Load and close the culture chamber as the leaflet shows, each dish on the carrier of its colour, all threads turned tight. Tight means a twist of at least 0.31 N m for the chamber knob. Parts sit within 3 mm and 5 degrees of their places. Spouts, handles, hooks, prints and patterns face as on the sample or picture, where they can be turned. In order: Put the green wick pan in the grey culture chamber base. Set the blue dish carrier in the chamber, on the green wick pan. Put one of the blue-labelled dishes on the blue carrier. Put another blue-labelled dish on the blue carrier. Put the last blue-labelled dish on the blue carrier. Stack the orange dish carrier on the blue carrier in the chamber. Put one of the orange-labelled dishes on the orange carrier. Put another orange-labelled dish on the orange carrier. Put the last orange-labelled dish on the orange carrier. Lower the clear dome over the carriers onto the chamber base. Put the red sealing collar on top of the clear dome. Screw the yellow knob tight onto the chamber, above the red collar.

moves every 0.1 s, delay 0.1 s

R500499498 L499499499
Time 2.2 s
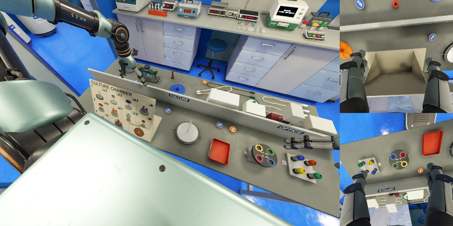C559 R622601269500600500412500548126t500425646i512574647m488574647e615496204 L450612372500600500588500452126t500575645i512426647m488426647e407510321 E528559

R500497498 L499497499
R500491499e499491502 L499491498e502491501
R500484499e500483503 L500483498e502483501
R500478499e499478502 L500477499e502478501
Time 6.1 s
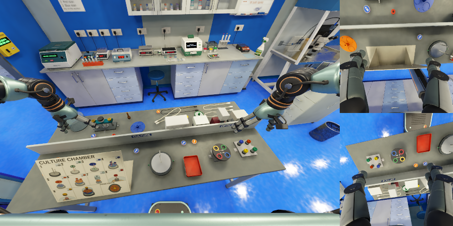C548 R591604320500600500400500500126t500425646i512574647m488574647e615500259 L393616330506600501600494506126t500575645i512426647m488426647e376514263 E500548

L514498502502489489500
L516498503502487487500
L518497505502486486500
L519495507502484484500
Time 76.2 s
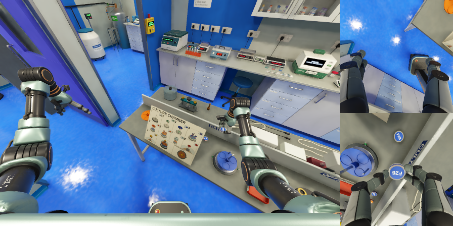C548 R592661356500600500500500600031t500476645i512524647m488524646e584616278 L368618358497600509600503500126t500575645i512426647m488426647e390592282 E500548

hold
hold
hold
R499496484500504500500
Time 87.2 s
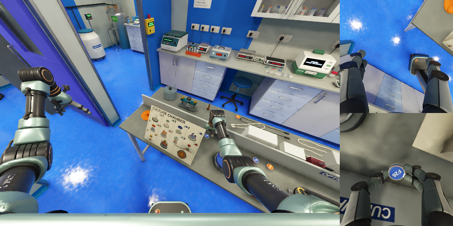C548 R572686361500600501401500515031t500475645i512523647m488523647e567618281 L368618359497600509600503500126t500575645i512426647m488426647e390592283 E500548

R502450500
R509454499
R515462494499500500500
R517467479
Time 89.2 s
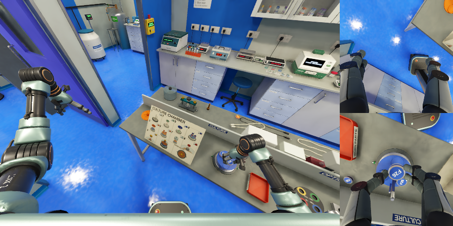C548 R590673308500600499401500516031t500475645i512523647m488523647e603621230 L368618359497600509600503500126t500575645i512426647m488426647e390592283 E500548

hold
R500511498
R498523498
R498524498
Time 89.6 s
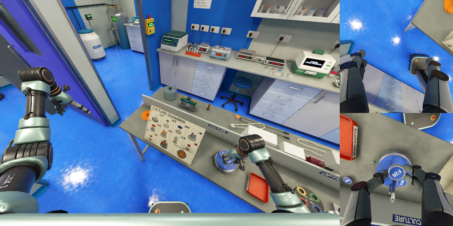C548 R590675308500600500401500516031t500475645i512523647m488523647e602621230 L368618359497600509600503500126t500575645i512426647m488426647e390592284 E500548

R500520499501500500500 L500499499
R501514499
R501510499
R500505499
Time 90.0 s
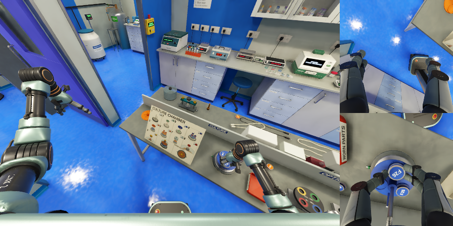C548 R590684308500600500401500516031t500475645i512523647m488523647e597624228 L368618359497600509600503500126t500575645i512426647m488426647e390592283 E500548

R500501499
hold
hold
hold
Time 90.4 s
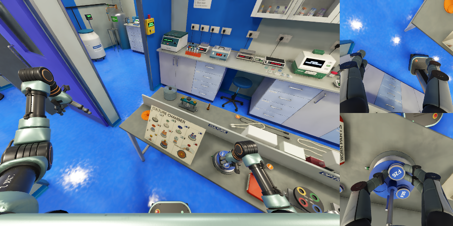C548 R590686308500600500401500516031t500475645i512523647m488523646e596624228 L368618359497600509600503500126t500575645i512426647m488426647e390592283 E500548

Rt500507498i500494499m500495499
Rt500502500i500498500m500498500
Rt500499500i500501500m500501500
Rt500498500i500502500m500502500
Rt500497500i500504500m500503500
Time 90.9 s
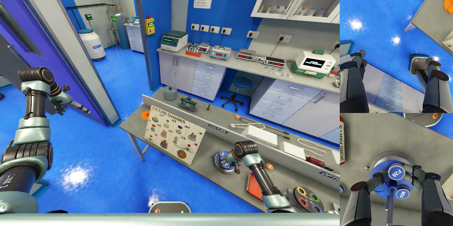C548 R590685308500600500401500516033t500474646i512523647m488524647e596624228 L368618359497600509600503500126t500575645i512426647m488426647e390592284 E500548

Rt500496500i500504500m500504500
Rt500495500i500506500m500505500
Rt500497500
hold
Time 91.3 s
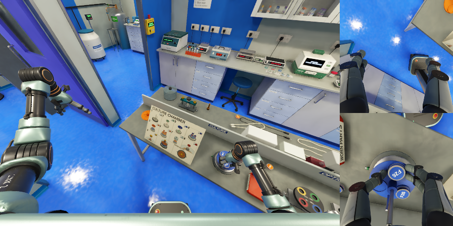C548 R590686308500600500401500516041t500470646i512528647m488528647e596624228 L368618359497600509600503500126t500575645i512426647m488426647e390592283 E500548

hold
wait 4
R501496499
R501481499
R500465499t500498500i500501500m500502500
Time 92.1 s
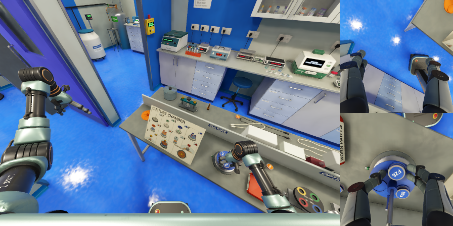C548 R590685308500600500401500516045t500468646i512531647m488530647e596624228 L368618359497600509600503500126t500575645i512426647m488426647e390592283 E500548

R500453499
R503449499
R513451501
R525459504
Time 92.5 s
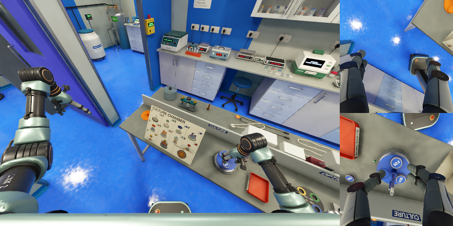C548 R590666308500600501401500516048t500467646i512531647m488532647e607618230 L368618359497600509600503500126t500575645i512426647m488426647e390592283 E500548

R539477507
R550492509
R554501509500501501500
R554504510
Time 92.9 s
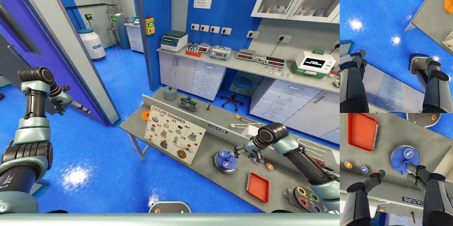C548 R605656311500600500401500516048t500467646i512531647m488532647e627597234 L368618359497600509600503500126t500575645i512426647m488426647e390592283 E500548

R553506510
R551508509500501499500
R552512509
R550517509
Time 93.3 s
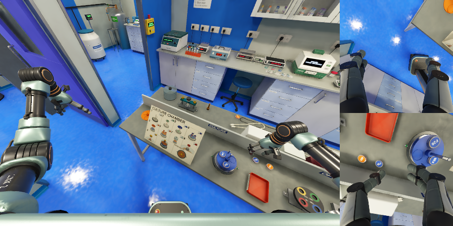C548 R629658316500600500402500518048t500467646i512531647m488532647e631589237 L368618359497600509600503500126t500575645i512426647m488426647e389592283 E500548

R542527507
R531537505
R517541503
R506540501
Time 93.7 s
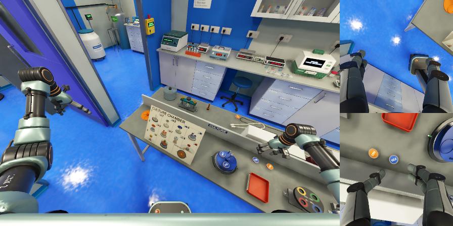C548 R647670319499600500402499518048t500467646i512531647m488532647e625598244 L367618359497600509600503500126t500575645i512426647m488426647e389592283 E500548

R501535499
R499526499
R499515499
R499504499
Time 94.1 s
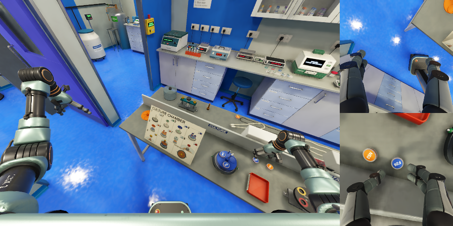C548 R650685319500600500402500518048t500467646i512531647m488532647e618606249 L368618359497600509600503500126t500575645i512426647m488426647e389592283 E500548

hold
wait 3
R499499499
hold
hold
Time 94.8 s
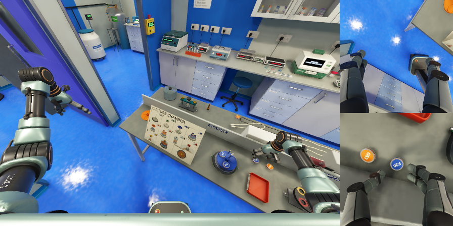C548 R649686320500600500402500518048t500467646i512531647m488532647e617607249 L368618359497600509600503500126t500575645i512426647m488426647e389592283 E500548

hold
R499509498
R499519497
R499520498
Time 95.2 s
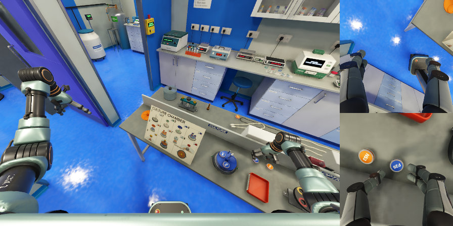C548 R649690319500600500402500518048t500467646i512531647m488532647e617608250 L368618359497600509600503500126t500575645i512426647m488426647e389592283 E500548

R499517499
R500513499
R500509499
hold
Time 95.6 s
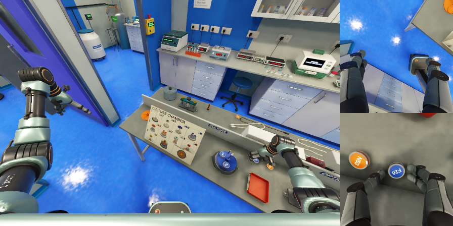C548 R649697319500600500402500518048t500467646i512531647m488532647e613610253 L368618359497600509600503500126t500575645i512426647m488426647e389592283 E500548

R499500498
hold
R500499499t500505500i500495500m500495500
Rt500513500i500487500m500488500
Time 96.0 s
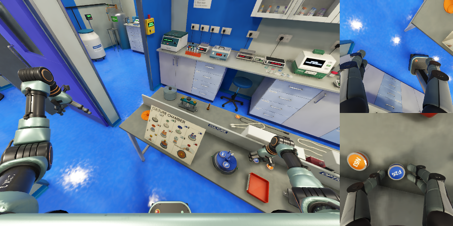C548 R649698319500600500402500518048t500467646i512531647m488532647e613610254 L368618359497600509600503500126t500575645i512426647m488426647e389592283 E500548

Ri500487500m500488500
Rt500502499i500497499m500498499
Rt500504498i500496498m500497499
Rt500508497i500494497m500495498
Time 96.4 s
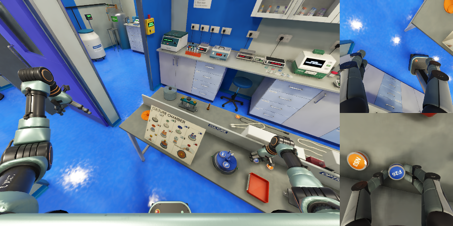C548 R649697319500600500402500518034t500473646i512524647m488525647e613610254 L368618359497600509600503500126t500575645i512426647m488426647e390592283 E500548

Rt500510497i500493498m500494498
Rm500494498
Ri500493498
hold
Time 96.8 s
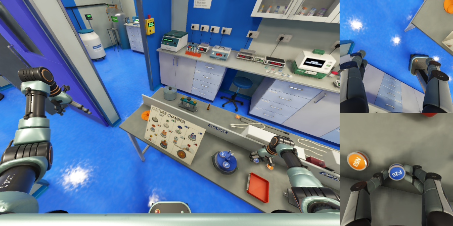C548 R649698319500600500402500518032t500475645i512523647m488524646e613610254 L368618359497600509600503500126t500575645i512426647m488426647e389592283 E500548

hold
R500481499
R500462499
R501451498
R500447497
